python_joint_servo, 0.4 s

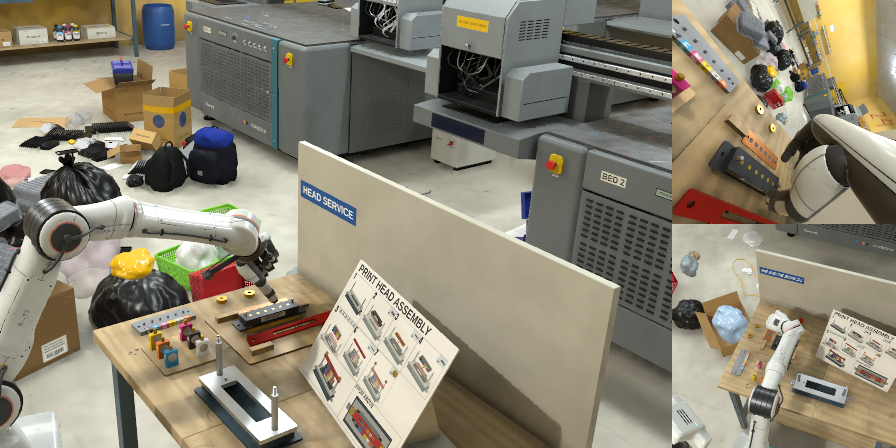R joints -17 23 87 35 49 -126, 712 315 106, 49 4 -87, -4 100 3, 33, tips 22 29 177, 22 104 178, 9 61 105, -14 57 94, -30 55 85. Torso joints 364. Base. Camera 220 -1445 1055, 33 86 -39, 94 -35 3
arm.servo_j([-0.300, 0.403, 1.516, 0.611, 0.859, -2.207])
arm.gripper.move(0.033)
arm.move_thumb(0.022, 0.029, 0.177)
arm.move_index(0.022, 0.104, 0.178)
arm.move_middle(0.009, 0.061, 0.105)
arm.move_ring(-0.014, 0.057, 0.094)
arm.move_little(-0.030, 0.055, 0.085)
torso.move(0.364)
base.move(0.000, 0.000, 0.000)

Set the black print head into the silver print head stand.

arm.servo_j([-0.267, 0.455, 1.507, 0.689, 0.960, -2.547])
arm.move_index(0.021, 0.104, 0.178)
arm.move_middle(0.009, 0.062, 0.105)
arm.move_little(-0.030, 0.056, 0.084)
